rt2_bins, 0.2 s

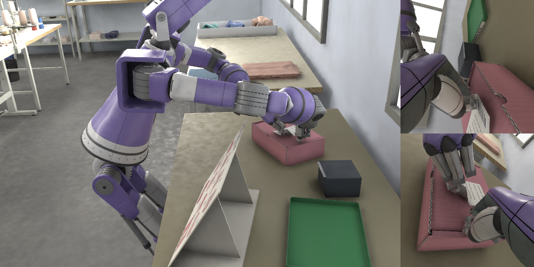R 571 -12 874, 0 5 -100, 8 100 5, 0, tips 21 63 108, 21 44 64, 6 40 64, -10 38 59. L 520 45 902, 69 0 -73, -17 97 -16, 0, tips 17 -37 123, 17 -46 124, 6 -45 62, -10 -44 55. Base. Camera 246 -1370 1579, -3 90 -43, 100 1 -5

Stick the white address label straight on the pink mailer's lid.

0 128 128 128 128 128 128 255 127 125 128 128 128 128 128 128 128 128 128 128 128 128 130 125 132 127 255 128 128 128 128 128 128 128 128 128 128 128 128 128 128 128
